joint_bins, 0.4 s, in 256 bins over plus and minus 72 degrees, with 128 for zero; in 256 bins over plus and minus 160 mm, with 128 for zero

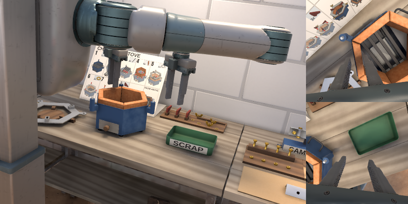R joints 87 65 -93 131 -94 87 97, 445 -317 191, -2 1 -100, -51 -86 0, 59. L joints 98 14 -110 106 -88 72 60, 528 -3 167, 1 2 -100, -51 -86 -2, 32. Torso joints 752. Base. Camera -647 -620 589, 88 31 -35, 37 -92 11

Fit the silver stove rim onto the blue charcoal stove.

127 101 129 134 131 127 161 118 130 150 122 148 120 125 128 65 129 128 128 128
